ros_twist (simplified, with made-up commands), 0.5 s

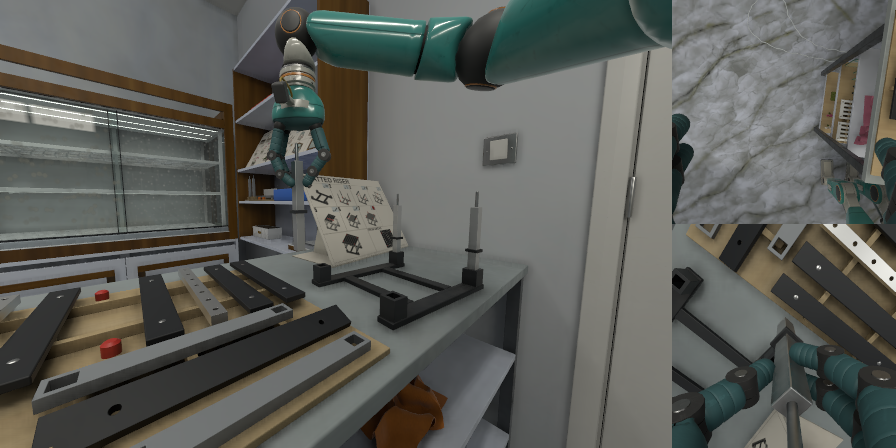R 508 -324 221, 0 0 -100, 81 58 0, 9, tips 0 -14 145, 12 12 146, -12 11 146. L 510 464 354, 26 0 -97, -1 -100 0, 126, tips 0 75 145, 12 -74 147, -12 -74 147. Base. Head -46 6. Camera 168 -66 183, 69 -71 -10, -72 -70 0

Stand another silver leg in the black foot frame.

right_twist: {linear: {x: 0.044, y: -0.145, z: -0.051}, angular: {x: -0.02, y: 0.00, z: -0.03}}
right_gripper: {position: 0.000}
right_thumb: {thumb_x: 0.000, thumb_y: 0.000, thumb_z: 0.000}
right_index: {index_x: 0.000, index_y: 0.000, index_z: 0.000}
right_middle: {middle_x: 0.000, middle_y: 0.000, middle_z: 0.000}
left_twist: {linear: {x: 0.000, y: 0.000, z: 0.000}, angular: {x: 0.00, y: 0.00, z: 0.00}}
left_gripper: {position: 0.126}
left_thumb: {thumb_x: 0.000, thumb_y: 0.000, thumb_z: 0.000}
left_index: {index_x: 0.000, index_y: 0.000, index_z: 0.000}
left_middle: {middle_x: 0.000, middle_y: 0.000, middle_z: 0.000}
cmd_vel: {linear: {x: 0.000, y: 0.000}, angular: {z: 0.000}}
head: {pan: 0.00, tilt: 0.00}
